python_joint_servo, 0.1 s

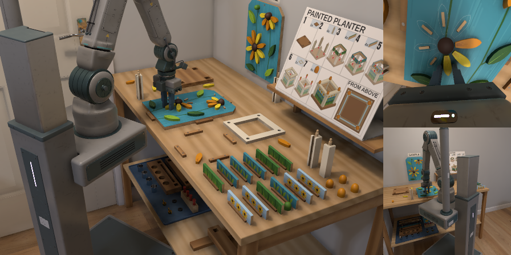R joints 3 20 -7 139 6 21 -9, 384 -52 27, 0 0 -100, -11 -99 0, 26. Torso joints 470. Base. Camera -777 -992 739, 72 51 -48, 58 -82 -1
arm.servo_j([0.047, 0.354, -0.120, 2.425, 0.109, 0.362, -0.152])
arm.gripper.move(0.026)
torso.move(0.470)
base.move(0.000, 0.000, 0.000)

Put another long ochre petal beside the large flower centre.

arm.servo_j([0.036, 0.315, -0.132, 2.422, 0.096, 0.402, -0.141])
